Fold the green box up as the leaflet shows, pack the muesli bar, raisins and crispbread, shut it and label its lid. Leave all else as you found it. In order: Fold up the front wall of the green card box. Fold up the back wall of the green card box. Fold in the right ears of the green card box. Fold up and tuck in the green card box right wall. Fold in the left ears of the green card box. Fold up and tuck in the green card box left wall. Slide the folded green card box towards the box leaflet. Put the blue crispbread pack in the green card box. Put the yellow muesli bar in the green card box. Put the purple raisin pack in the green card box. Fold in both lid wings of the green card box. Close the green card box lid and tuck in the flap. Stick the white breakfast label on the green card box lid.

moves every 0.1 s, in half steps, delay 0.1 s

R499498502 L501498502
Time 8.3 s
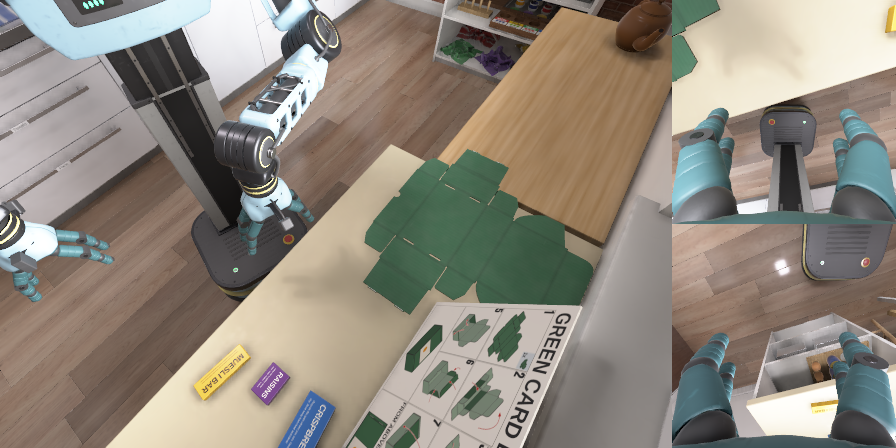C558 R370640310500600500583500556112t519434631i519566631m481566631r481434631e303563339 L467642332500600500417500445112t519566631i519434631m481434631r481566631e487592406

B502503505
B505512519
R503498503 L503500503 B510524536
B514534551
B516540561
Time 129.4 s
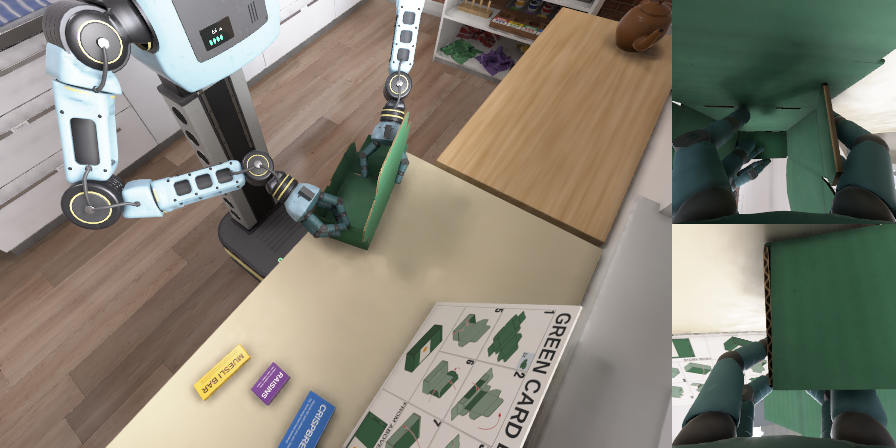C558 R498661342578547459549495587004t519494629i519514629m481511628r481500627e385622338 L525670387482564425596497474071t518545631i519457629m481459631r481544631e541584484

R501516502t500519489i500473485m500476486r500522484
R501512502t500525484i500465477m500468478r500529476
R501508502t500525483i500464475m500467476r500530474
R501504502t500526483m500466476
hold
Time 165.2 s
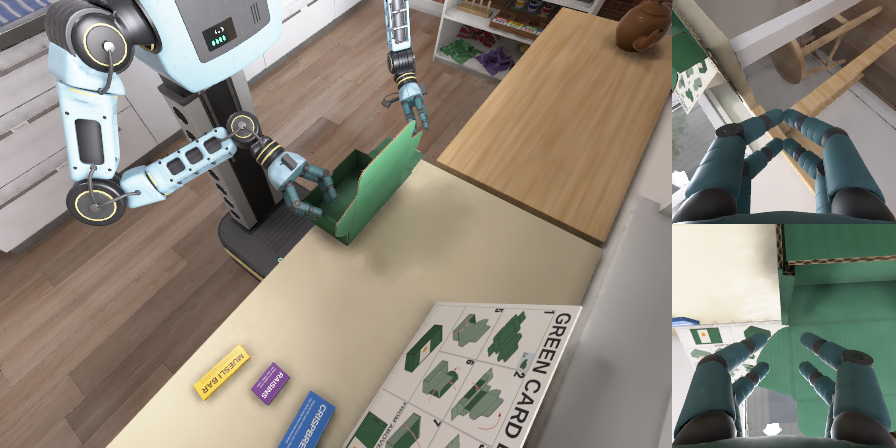C558 R489647349570550449562495579034t519475631i519525631m481525631r481475631e383624341 L551678438513537408536585540000t518506630i519493630m481493630r481506630e529588510

L348482488462554558500e500546474
L376486501474546551500e498540478
L414490507484534535500e498528484
L451492506491520520500
L477496503496510508500
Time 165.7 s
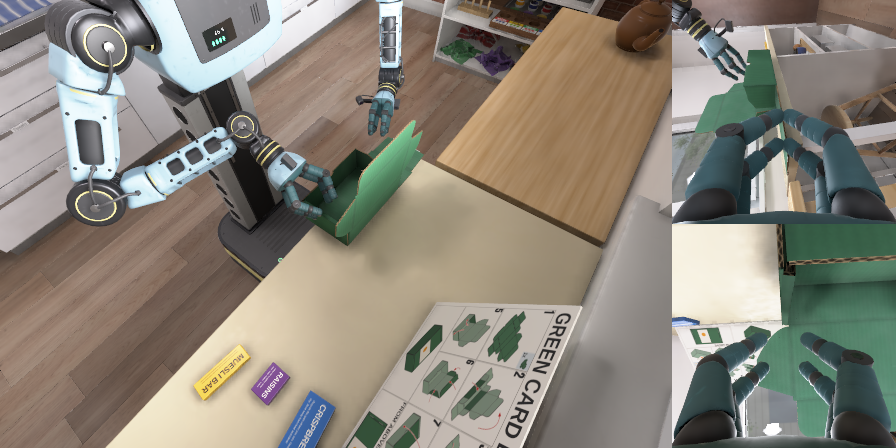C558 R489647349570550449562495579034t519475631i519525631m481525631r481475631e383625341 L524675435473513405510599510000t518506631i519493630m481493630r481506630e528595506

L493498501
hold
hold
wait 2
L496496501
L494494502
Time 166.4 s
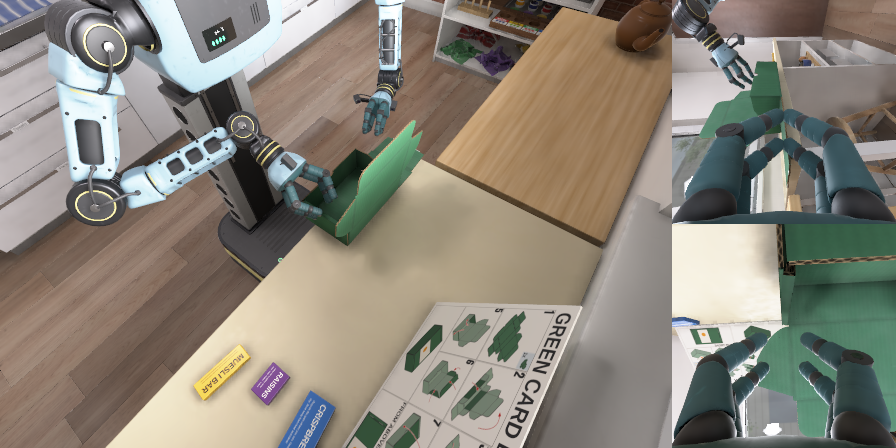C558 R489647349570550449562495579034t519475631i519525631m481525631r481475631e383624341 L521674436468510406507599508000t518506631i519493630m481493630r481506630e528595506

hold
hold
hold
R502500506511508507500t500501500i500498500m500498500r500502500
R507500512523516513500t500503499i500495499m500495499r500505499
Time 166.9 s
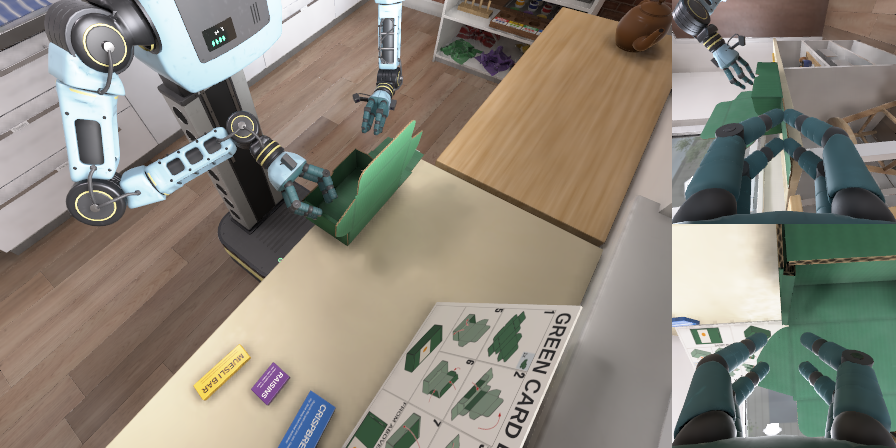C558 R489647349570550449562495578034t519475631i519525631m481525631r481475631e384625342 L520674436468510406507599508000t518506631i519493630m481493630r481506630e528595506

R512498519530522519500t500502500i500497500m500497500r500503500
R511498520532526521500t500504500i500494499m500494499r500506499
R511498520533526520500t500501500i500498500m500499500r500501500
R511500520533526520500t500503499i500495499m500495499r500505499
R511500517533524520500t500501500i500499500m500498500r500501500
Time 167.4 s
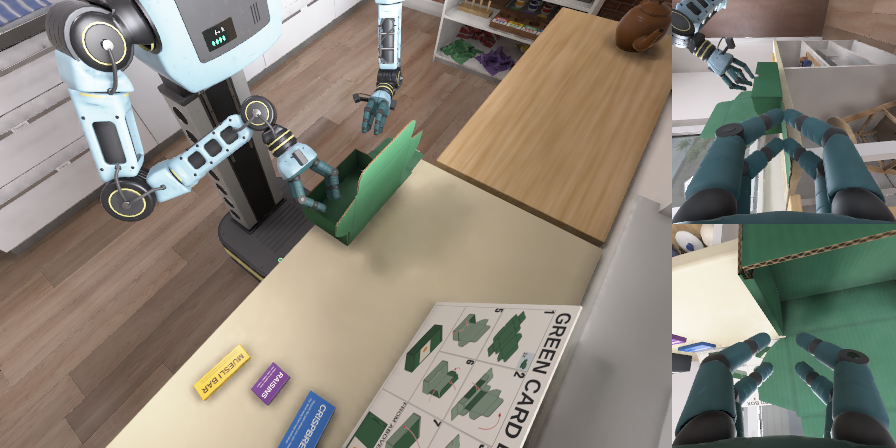C558 R491647353552570452576488564025t519479631i519519630m481520630r481480630e398632351 L521674436468510406507599508000t518506631i519493630m481493630r481506630e528595506

R511500517532524521500t500503500i500496499m500495499r500504499
R511500517532524521500t500500501i500499500m500500501r500500501
R511500517532526518500t500502499i500495499m500496499r500504499
R511500517532526518500t500501500i500500501m500500501r500500501
R510500515529524518500t500504499i500496499m500495499r500505499e560498527
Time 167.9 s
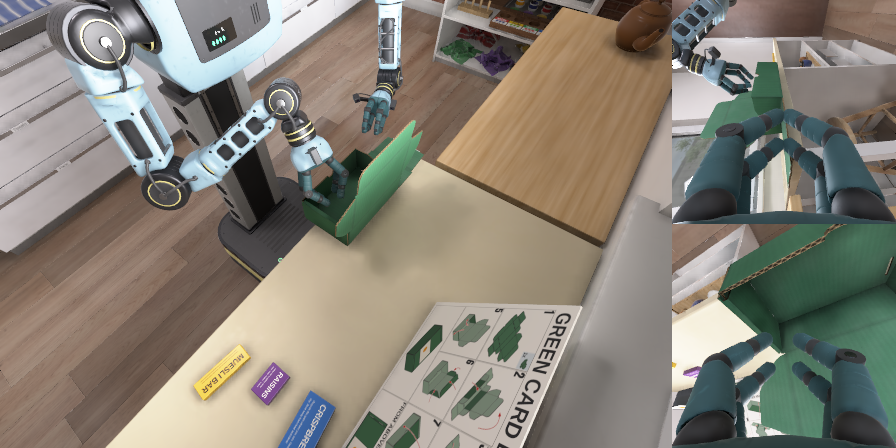C558 R493648357533586462588487546020t519481631i519516630m481517630r481483630e410635358 L521674436468510406507599508000t518506631i519493630m481493630r481506630e528595506

R507498509520516512500t500500501i500500501m500499500r500501500e544486481
R504498505i500503501m500503501r500498501e527470431
Re516456401
Re514446395
Re516438398
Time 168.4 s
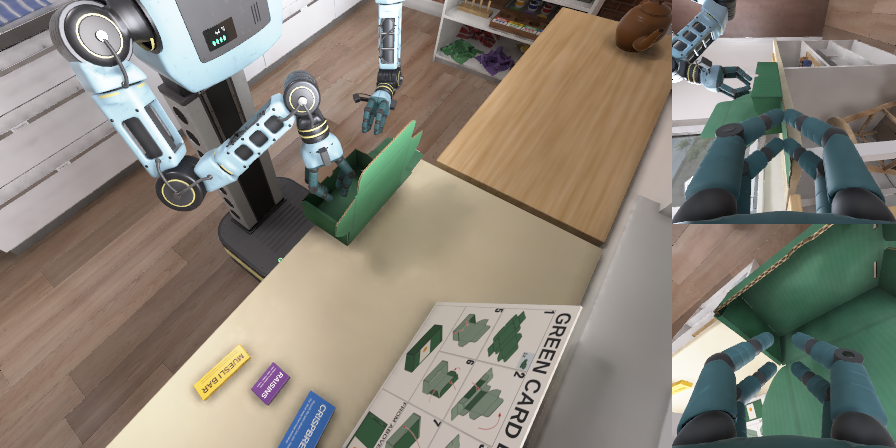C558 R495648359522593471593489535019t519482631i519517631m481517631r481483631e419628347 L520674436468510406507599508000t518506631i519493630m481493630r481506630e528595506

Re518428404
Re519420411
Re521414420
Re524408427
Re527404438
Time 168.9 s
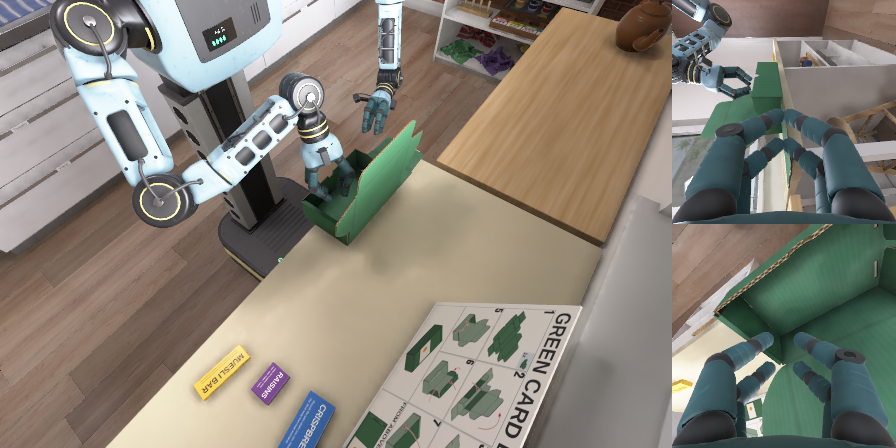C558 R495648359522593471593489535020t519482631i519518631m481518631r481482631e424611328 L520674436468510406507599508000t518506631i519493630m481493630r481506630e528595506

R496500498504500502500t500501500i500499500m500499500r500501500e529398446
R498502501509504505500t500503499i500496499m500496499r500504499e527412463
R502504506520514512500t500504499i500493498m500493498r500507498
R509510511529520518500t500502499i500497499m500497499r500503499e518484501
R514518514533524520500t500503499i500495498m500495498r500505498e519504511
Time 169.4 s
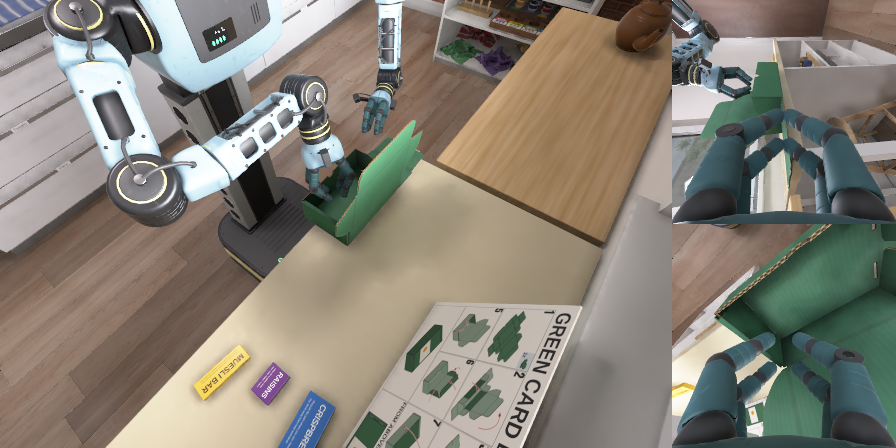C558 R495649360517596476595491529013t519485630i519514630m481514630r481486630e430596322 L520674436468510406507599508000t518506631i519493630m481493630r481506630e528595506

R520534515535524518500t500499501i500501501m500501501r500499501
R522552515532524518500t500502500i500497499m500496499r500504499
R520568512526516513500t500502501i500499502m500499502r500501502
R512580506515506509500t500504500i500498501m500498501r500502501
R503578500507496502500i500498501m500498501r500502501
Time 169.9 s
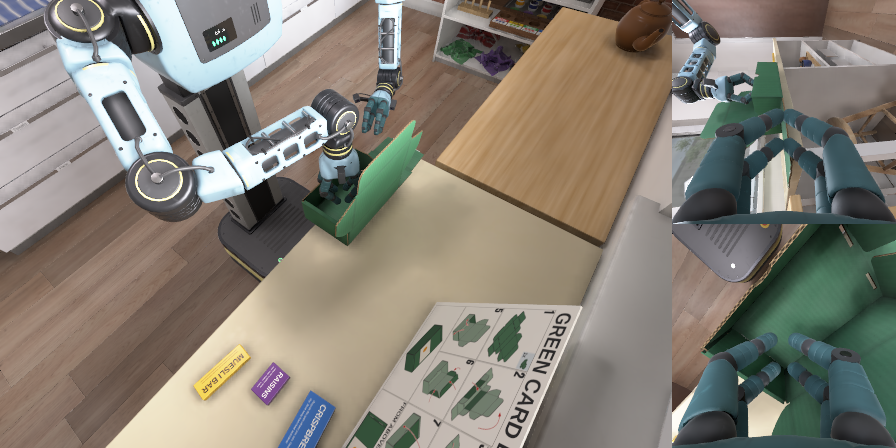C558 R500659364500600498599500512009t519487631i519512630m481511630r481489630e434601326 L521674436468510406507599508000t518506631i519493630m481493630r481506630e528595506

R497566500502492499500t500504500i500496500m500496500r500504500
R496548501500492497500t500504500i500496500m500495500r500504500
R497536500499492498500i500496500r500504500
R497530500500492500500t500504500i500496500m500496500r500504500
R497526500500492500500t500504500i500496500
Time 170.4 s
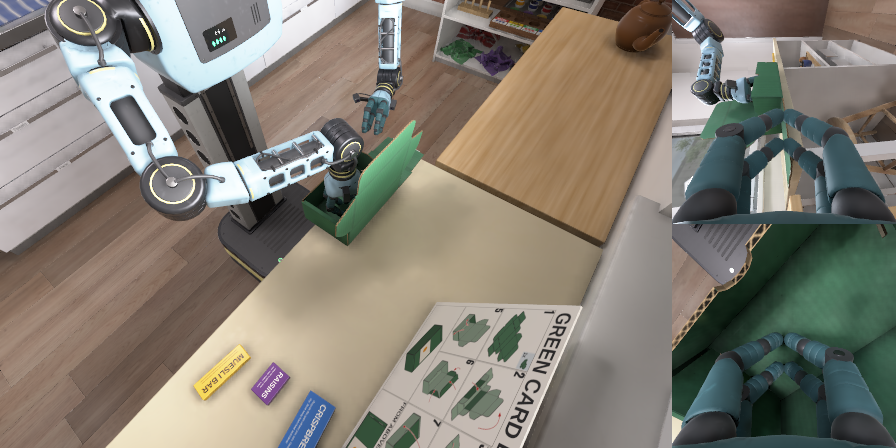C558 R500672364500600500599500516000t519492631i519508631m481507631r481492631e433605328 L520674436468510406507599508000t518506631i519493630m481493630r481506630e528595506

R497522500t500502499i500496498m500496498r500505498
R496524498t500504498i500493497m500493497r500508497
hold
hold
R499522498m500493498 L503530495
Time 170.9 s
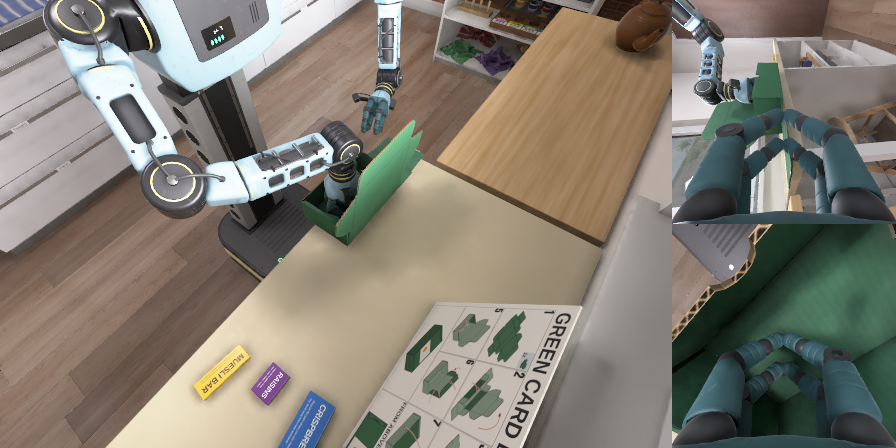C558 R500673364500600500598500519000t519494630i519506630m481506630r481493630e434605329 L520674436468510406507599508000t518506631i519493630m481493630r481506630e528595506

L508558494
L511578489
L516576485
L527550476
L535520470
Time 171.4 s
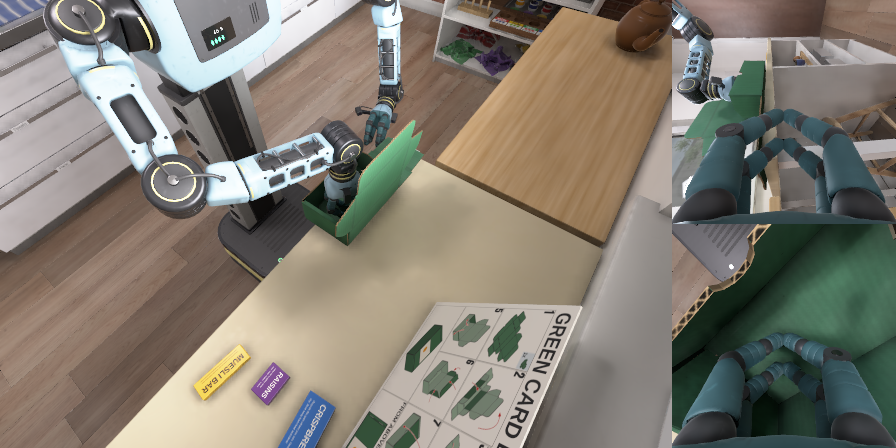C558 R500673364500600499598500520000t519494630i519506630m481505631r481493631e434605329 L523688434468509406507600507000t518506631i519493630m481493630r481506630e526609496

L536494469503500500500
L527476473504500499500
L516460482506500498500
L504450489505502496500
L496438488503508498500
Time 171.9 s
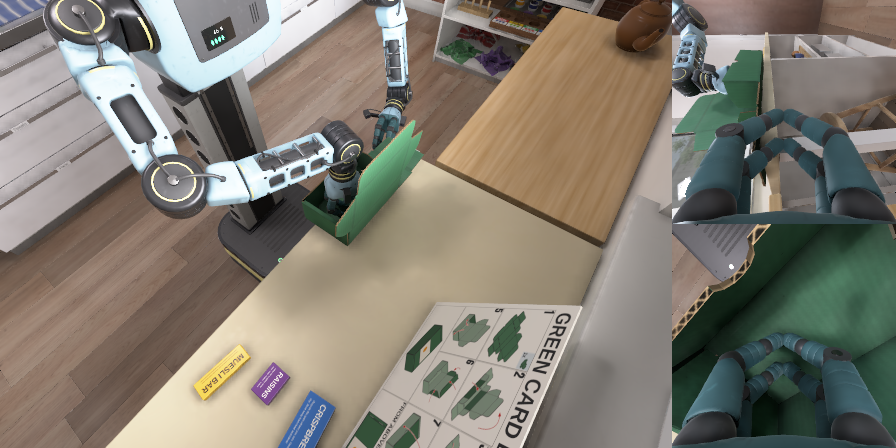C558 R500673364500600499598500520000t519494630i519506630m481505631r481493631e434605329 L529682429468512406508599510000t518506631i519493630m481493630r481506630e529603497

L489430483503514500500e521442524
L482430474501518502500
L474436464500520503500
L467446455497520505500
L462458449497520505500
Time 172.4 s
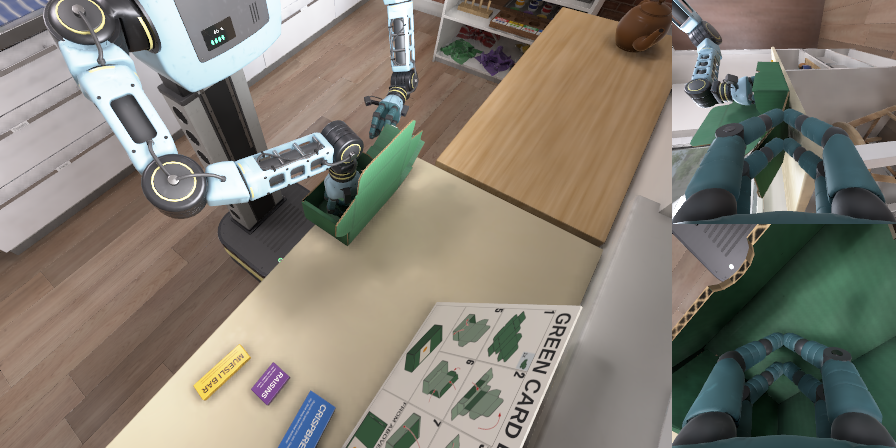C558 R500673364500600499598500520000t519494630i519506630m481505631r481493631e434605329 L524668423456512411508599510000t518506631i519493630m481493630r481506630e533592501

L457474442495520507500m500503499
L453490440495520507500
L454512442492516509500m500502499
L456530448490508510500
L466538460489490509500
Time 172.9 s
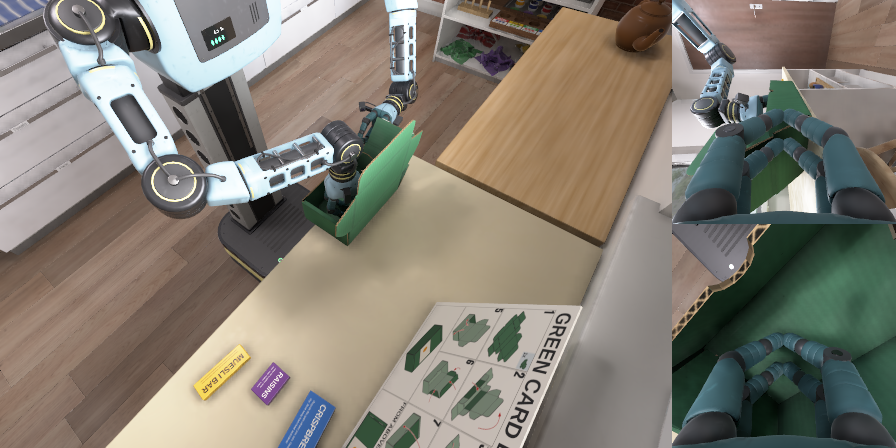C558 R500673364500600499598500520000t519494630i519506630m481505631r481493631e434605329 L514667411445505417503600504000t518506631i519493630m481493630r481506630e534597492

L475534474491472507500r500497498
L486518486491464512500t500501499i500501499m500499500r500500499
L494500489489464519500t500507500i500495500m500493501r500507500
L501488492487466523500t500513501i500488501m500486502r500515501
L504480492484468525500t500510501i500490501m500487502r500511501
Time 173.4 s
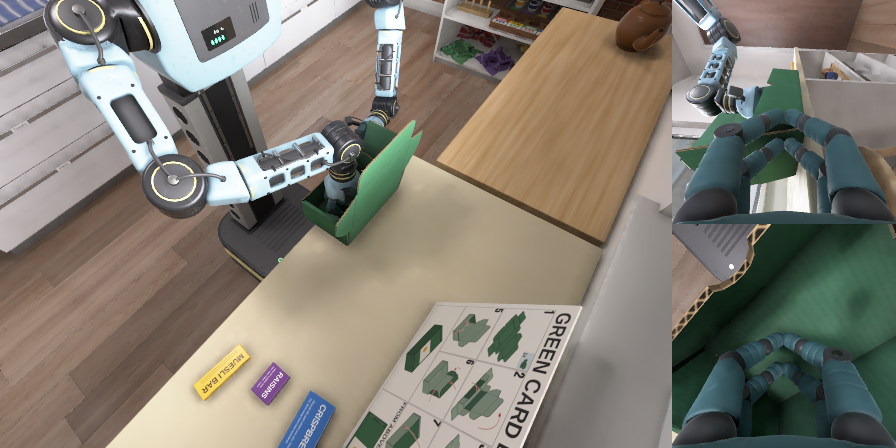C558 R500673364500600499598500520000t519494630i519506630m481505631r481493631e434605329 L511670408463493407493600495002t518510630i519491630m481493629r481509630e530605492

L504476492483468526500t500512501i500487501m500480503r500514501
L504474492482470529500t500506500i500493500r500507500e482520504
L504474492482470529500t500510500i500489500m500479500r500511500e484520502
L504476492484470528500t500505500i500494500m500490500r500505500
L504478489494478531500t500506500i500493500m500496499r500506500
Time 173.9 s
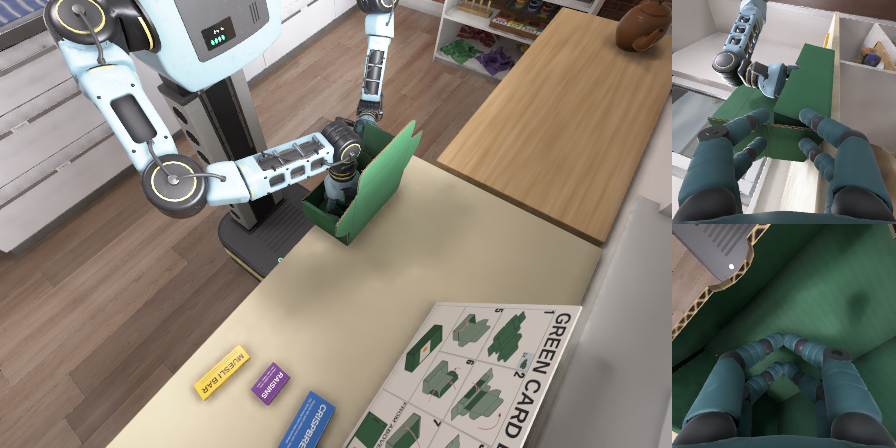C558 R500673364500600499598500520000t519494630i519506630m481505631r481493631e434605329 L512664407489476404475595479033t518525631i519476631m481469631r481527631e526610494

L506480488506486533500m500502500r500504500
L507484489516494536500m500503500
L509486488520500535500
L509488488525506526500r500501500
L507488487527514512500t500498500m500501500r500499501
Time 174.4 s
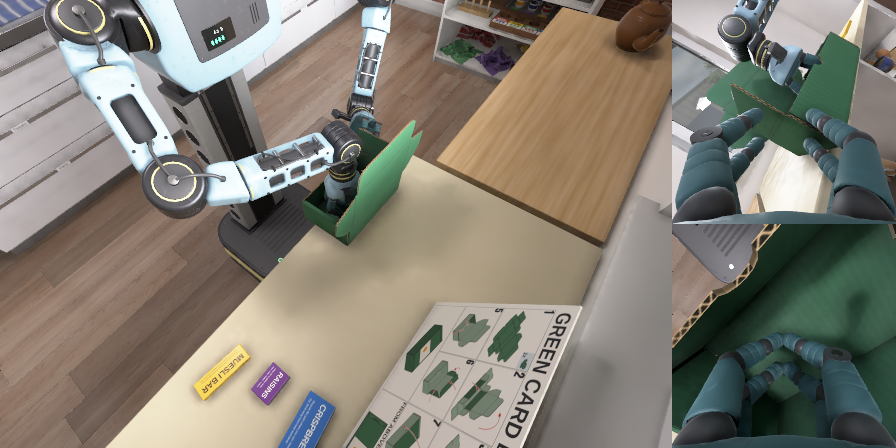C558 R500673364500600499598500520000t519494630i519506630m481505631r481493631e434605329 L514661405502485401452587486044t519531631i519471631m481470631r481531631e526606500

L505486483526520497500t500496499i500505499m500504499r500497500
L502486483524524486500t500494499i500508499m500507499r500493500
L502486483525526480500m500507499r500494499
L500486484527526476500i500504499
L499488483529524475500t500497500i500501500m500501500r500498500
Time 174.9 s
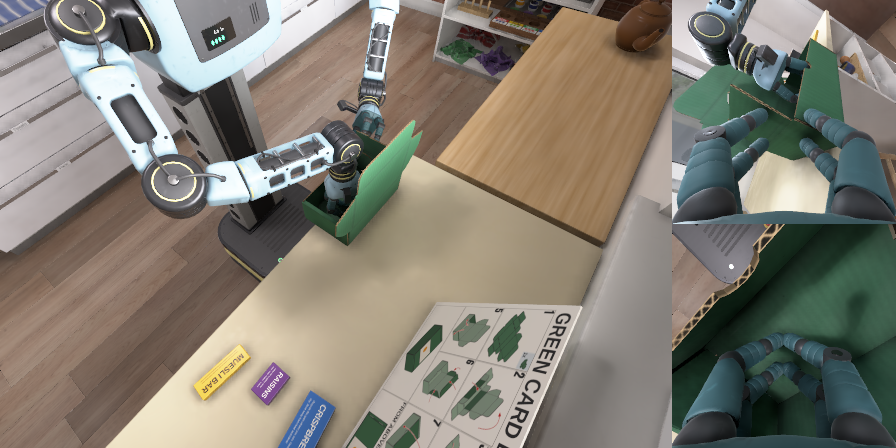C558 R500673364500600499598500520000t519494630i519506630m481505631r481493631e434605329 L514658402484506402460591512035t519528631i519477630m481476630r481525630e530595503

L498490484530520474500t500498500i500498500m500498500r500500501
L498492484531518475500t500499500r500501501
L495494484533516474500i500497501m500497501r500501501
L494494482534514476500t499500500i500497501r500501500
L495494484531514475500
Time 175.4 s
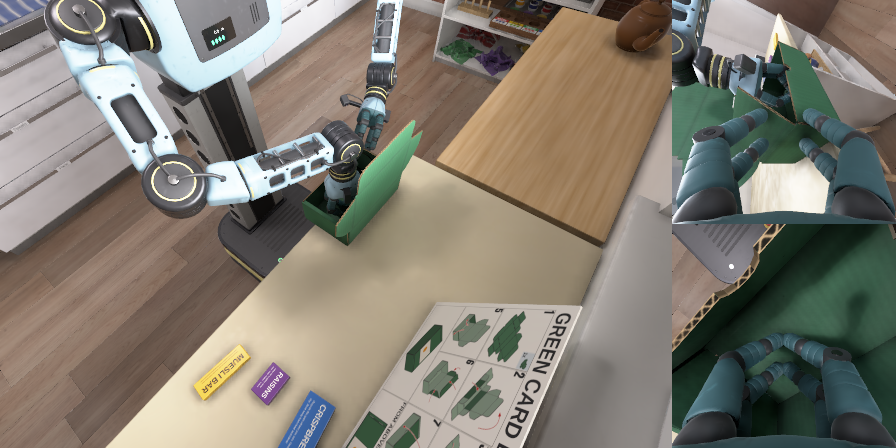C558 R500673364500600499598500520000t519494630i519506630m481505631r481493631e434605329 L513657400475534409482590539036t519527631i519475630m481474631r481526631e532587505

L497496487522510483500t500501500m500499500r500501500
Lm500499500
Li500499500
L501502494502500499500
hold
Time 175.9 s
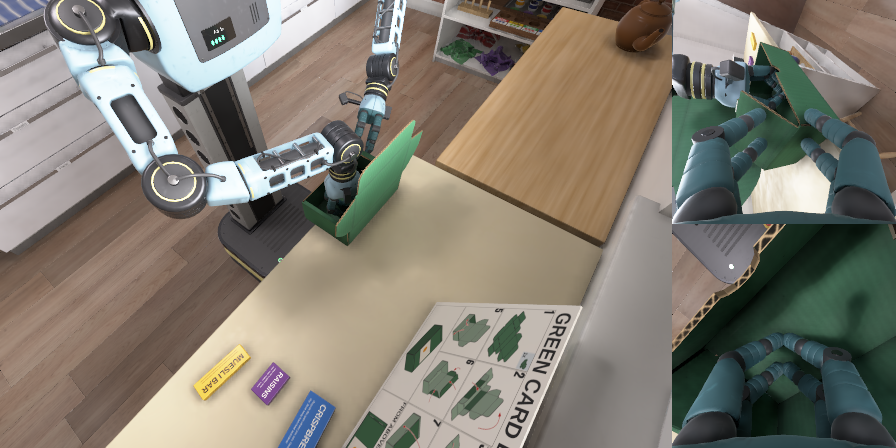C558 R500673364500600499598500520000t519494630i519506630m481505631r481493631e434605329 L512657399474544414490587548039t519529631i519473631m481473631r481528631e534583504

hold
L498500491512502493500
L497500487524506486500
L495500484535508480500
L495500484537508479500
L496500485537506479500
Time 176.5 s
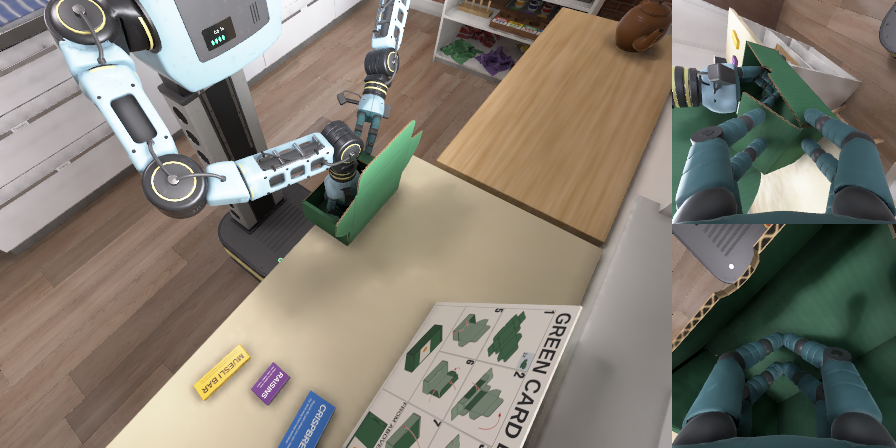C558 R500673364500600499598500520000t519494630i519506630m481505631r481493631e434605329 L512657398476561425501578563039t519529631i519473630m481473631r481529631e539575497

L499502486537506479500e526444426
L499504486538504477500t500497500i500503500m500502500r500498500e520458428
L499504488538502477500e514470430
L497504490537498476500e511480433
L497504490537498476500e508490433
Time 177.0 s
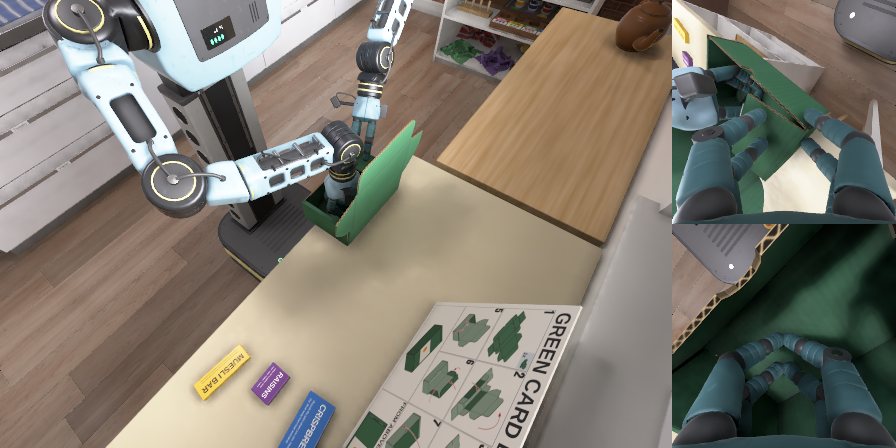C558 R500673364500600499598500520000t519494630i519506630m481505631r481493631e434605329 L511658396486583445513556582037t519528631i519474630m481474631r481528631e543566481

L497506490537498476500e507494431
L499508488538498477500e504504428
L499512488538500480500t500501500i500497501m500498500r500501500e500506423
L499516488539500485500e496512421
L503520490534502498500e494512438
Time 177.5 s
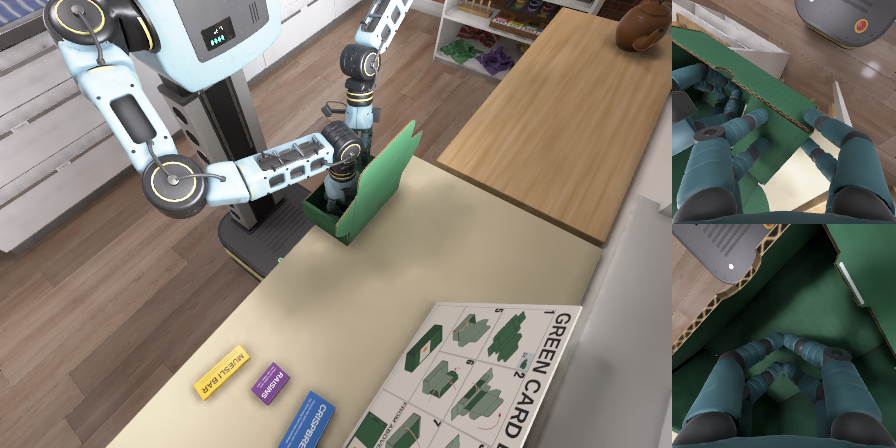C558 R500673364500600499598500520000t519494630i519506630m481505631r481493631e434605329 L510659395500596471519528594037t519528631i519474631m481474631r481528631e544566466

L505524493529500510500t499500500i500501500m500500501
L508526497518500519500t499496499i500506499m500506499r500494499
L508528501510498523500t500495499i500508498m500508499r500492499
L506532501507498515500
L504536499508498507500
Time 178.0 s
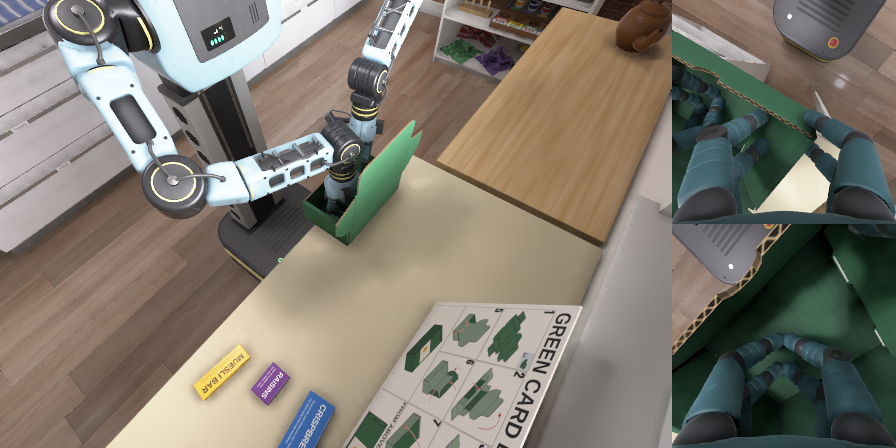C558 R500673364500600499598500520000t519494630i519506630m481505631r481493631e434605329 L510664395489598485517517597030t519525630i519479630m481476630r481525631e543570461

L503538498509500498500
L502536496508500497500
L502526496505500496500
Lt499499500i500499500m500501499r500497499
Lt499500500i500498501r500498500
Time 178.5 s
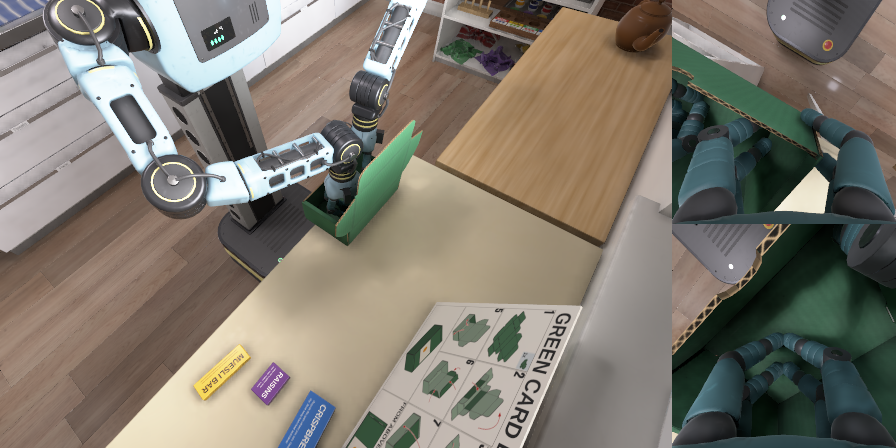C558 R500673364500600499598500520000t519494630i519506630m481505631r481493631e434605329 L510670395491599489517512598028t519525630i519481629m481479630r481525630e542572457

Lm500499500
Li500499500m500501500
Lt500498500i500501500m500502500r500495499
Li500503500m500504500r500494499
L504506502500498500500t500489497i500515495m500517495r500481494
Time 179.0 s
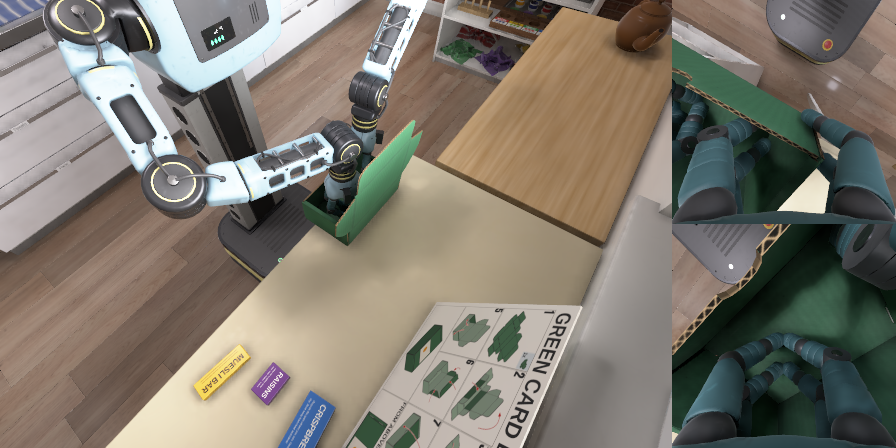C558 R500673364500600499598500520000t519494630i519506630m481505631r481493631e434605329 L510670395491599489517512598028t519525630i519480630m481478630r481526630e542573457

L505506503500494500500t500488497i500516494m500518494r500479494
L505506503500490500500t500486496i500517493m500520492r500477492
L505504503501490502500t500487496m500521492r500478492
L504504505500490503500i500510496m500522491r500478492
L505504506500488503500t499488496m500525490r500477491
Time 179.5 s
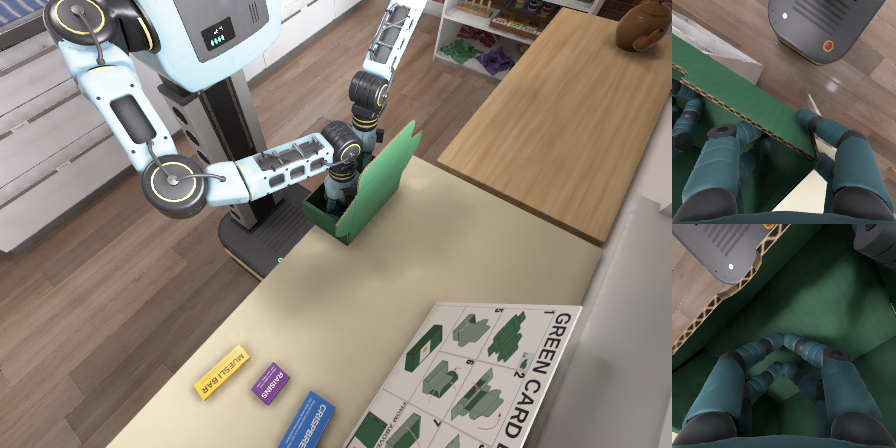C558 R500673364500600499598500520000t519494630i519506630m481505631r481493631e434605329 L511670395491599489512512599010t519519629i519492626m481479630r481520630e543573458

L505504509498488504500t499488496i500511495m500527489
L505504509499488506500t499488495i500512493m500529487r500476489
L505504509498488507500t499487495i500514492m500531485r500476489e503514526
L506504511498490507500i500515492m500533484r500476489e503518533
L506502511496492508500t500487495i500516491m500535483r500475488
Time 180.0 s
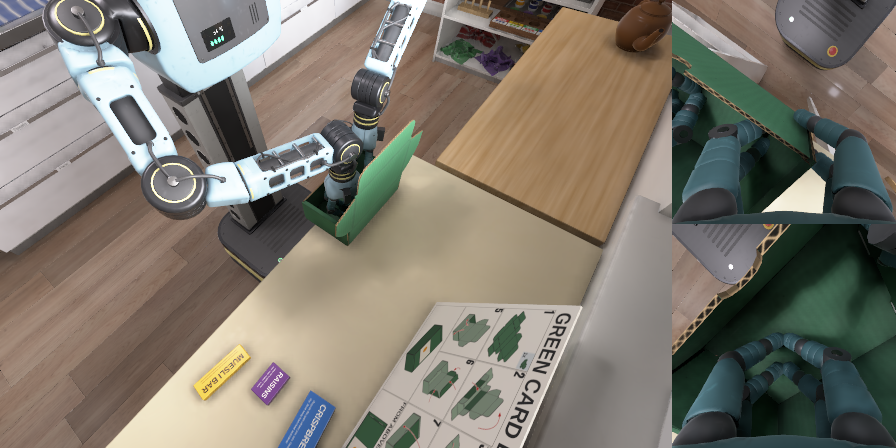C558 R500673364500600499598500520000t519494630i519506630m481505631r481493631e434605329 L511670396489598485506516599008t519517629i519493626m481477631r481517629e543575463

L506502511496494508500t500486494i500517490m500535483r500475488
L505500509i500518489m500538480r500475487
Lt499486494i500519488r500475487
L502500506501496502500i500520487m500537480r500475487
Lt499485493i500521486m500537479r500474486
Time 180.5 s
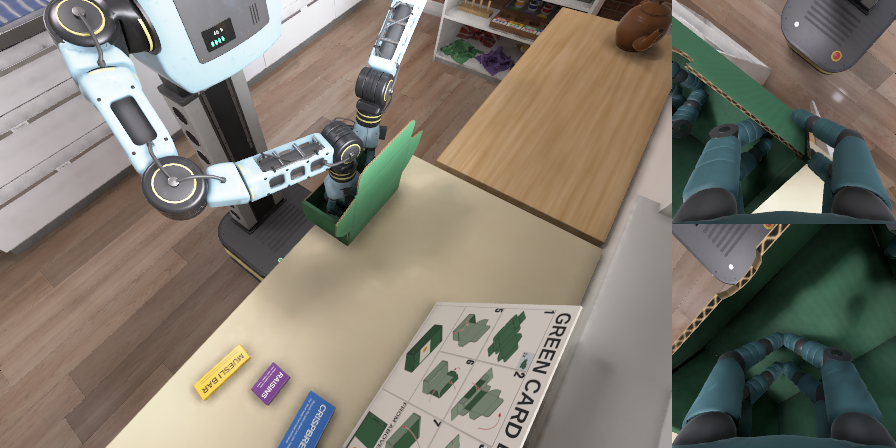C558 R500673364500600499598500520000t519494630i519506630m481505631r481493631e434605329 L511670397486597482503518598005t519515628i519494626m481480630r481515629e543576466

hold
Lt499484492i500522485r500473485
Lt499484492i500524483m500526484r500473484
Lt499483491i500525481m500527483r500472483
hold
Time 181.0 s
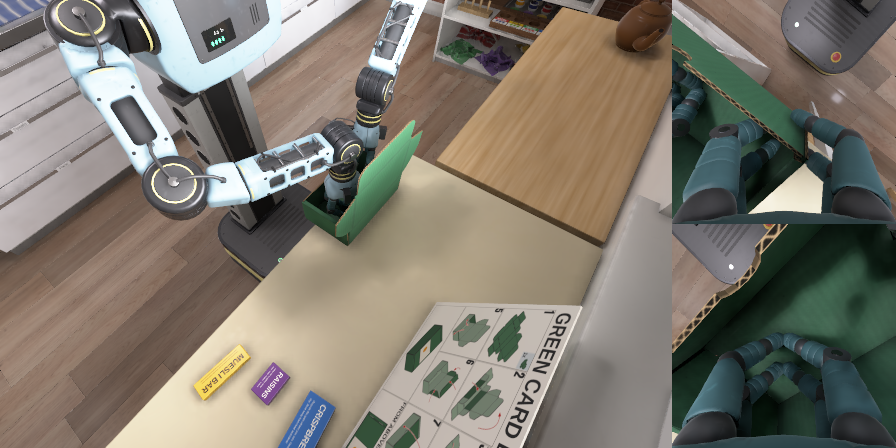C558 R500673364500600499598500520000t519494630i519506630m481505631r481493631e434605329 L511670397486597483502518598004t519514628i519494626m481489627r481513628e543576466

L500500500t499482491i500527480m500529482r500471482
Lt499481490i500527479m500530480r500470481
hold
hold
hold
L500500500
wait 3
Lt499488495i500518488m500519490r500480490
Lt500498500i500503499m500503499r500497499
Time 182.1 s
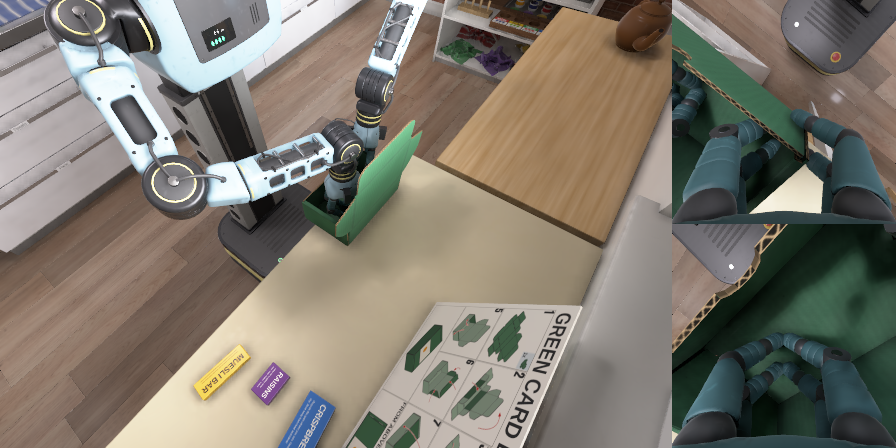C558 R500673364500600499598500520000t519494630i519506630m481505631r481493631e434605329 L511670397486598483502517598003t520514628i519494626m481489627r481513628e543576465

Lt500502500i500498500m500498500r500502500
Lt500503500i500497500m500497500r500504500
Lt500508501i500488502m500491501r500508501
Lt499518502i500477504m500481502r500518502
Lt499519502i500472504m500479502r500518502
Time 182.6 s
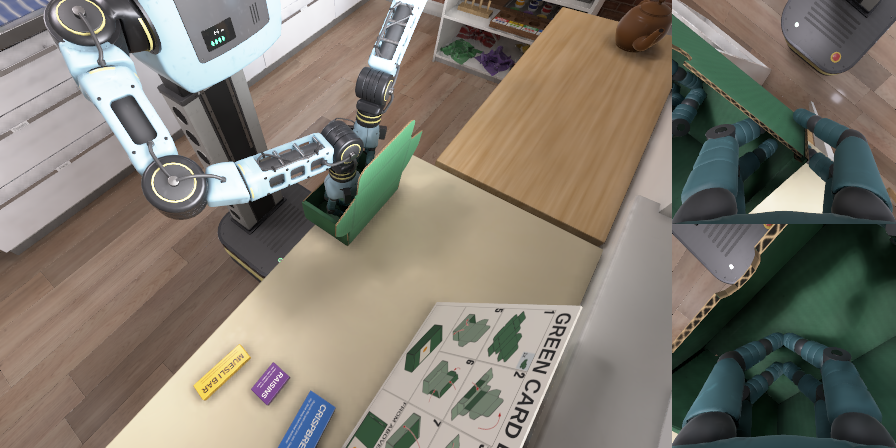C558 R500673364500600499598500520000t519494630i519506630m481505631r481493631e434605329 L511670397486597483502518598017t520520629i519487627m481482629r481519629e543576466

Lt499510502i500483503m500487502r500511502
Li500493501m500495501
hold
L499498498505498496500t500499500
L497494500516496488500
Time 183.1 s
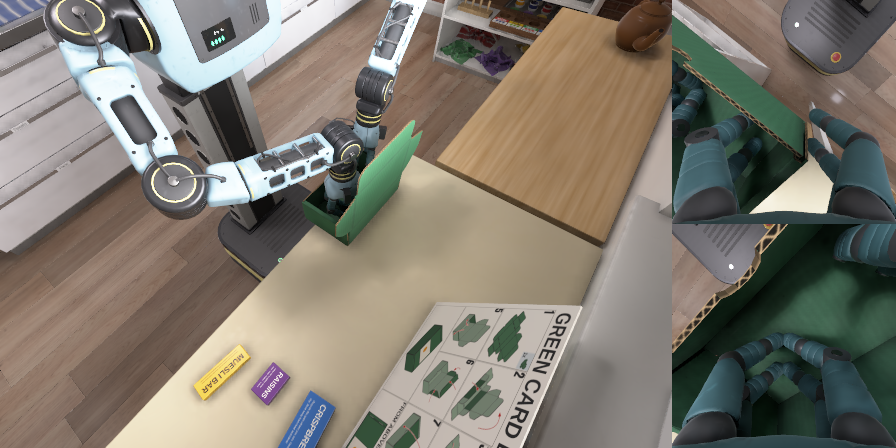C558 R500673364500600499598500520000t519494630i519506630m481505631r481493631e434605329 L511670397486598483502518598051t519533631i519467631m481467631r481533631e543576465

L494486499525494480500
L494476499527492479500
L495460497522494483500
L496438498
L502428499508494497500
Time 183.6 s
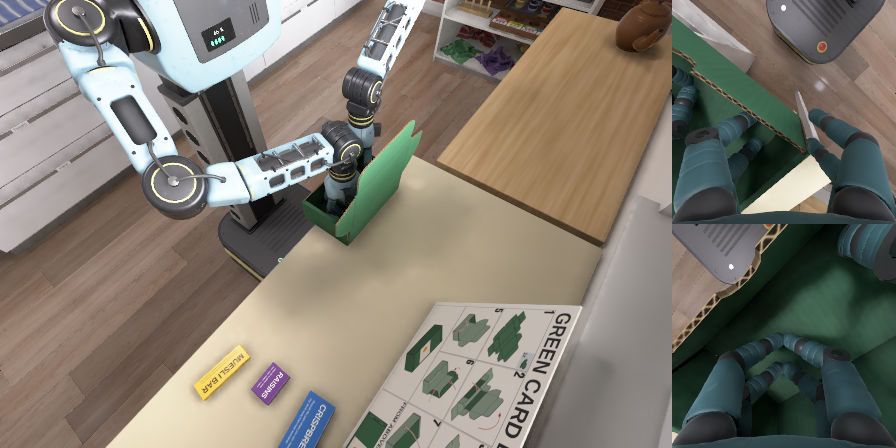C558 R500673364500600499598500520000t519494630i519506630m481505631r481493631e434605329 L510665397499600498499502600050t519533631i519467631m481467631r481533631e542571456

L507432499503486500500e502462516
L514448499501474502500e501468514
L520470497500464500500
L525488496500458500500
L525500496500456500500
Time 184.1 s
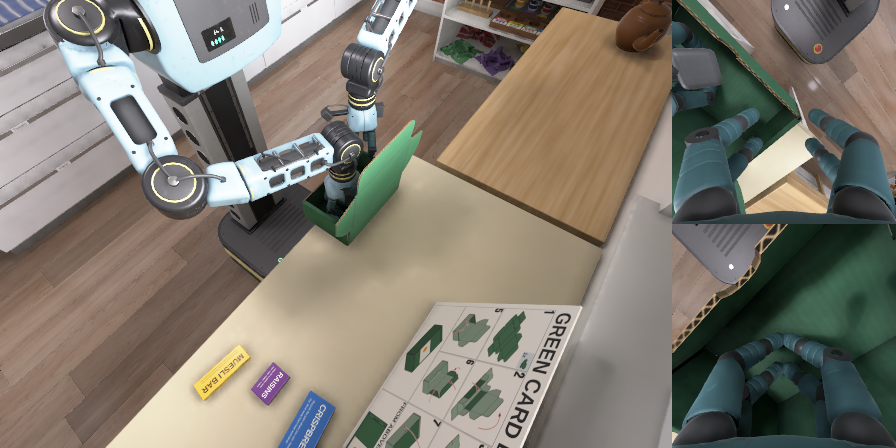C558 R500673364500600499598500520000t519494630i519506630m481505631r481493631e434605329 L513653397500600500482500598050t519533631i519467631m481467631r481533631e543565459

L525502496500456500500
L525500496500454500500
L525500496500454500500
L525500496500454500500
L525500496500456500500
